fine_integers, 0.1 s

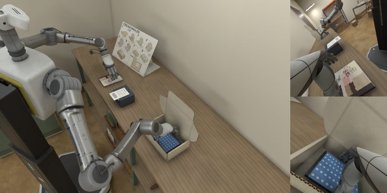R 313 -614 29, 4 -2 -100, 90 -44 5, 104, tips 8 -13 132, 25 114 134, 6 112 135, -11 112 132. L 593 -14 62, -2 -4 -100, 48 88 -5, 104, tips 8 18 128, 25 -121 130, 7 -121 131, -11 -121 127. Base. Camera -351 -871 1056, 62 36 -70, 50 -87 -1
31302,-61397,2935,26298,16434,390,10370,835,-1316,13190,2467,11364,13436,648,11236,13490,-1148,11219,13157,59311,-1396,6173,-7767,-30325,686,10370,789,1796,12846,2499,-12053,13042,680,-12065,13081,-1141,-12129,12659,0,0,0

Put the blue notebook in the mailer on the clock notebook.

31191,-61358,2786,26312,16429,392,10370,835,-1616,12990,2467,11464,13336,648,11389,13495,-1145,11472,13118,59302,-1372,6211,-7767,-30332,682,10370,804,1802,12844,2519,-12066,12978,675,-12045,13124,-1134,-12143,12636,-3,-3,1
